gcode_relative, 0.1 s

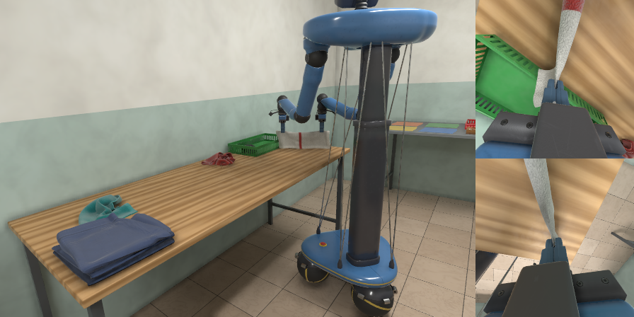R 462 -18 142, 7 -4 -100, 91 -40 8, 5. L 571 235 142, 8 -3 -100, -91 40 -9, 4. Base. Camera -1434 937 505, 95 -17 -26, -19 -98 -5

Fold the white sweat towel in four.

T1 G91 G1 X9.4 Y1.4 Z1.0 A0.0 B-0.7 C2.9 S6.8
T2 G91 G1 X-3.3 Y6.3 Z1.2 A-0.3 B-0.3 C3.0 S0.5
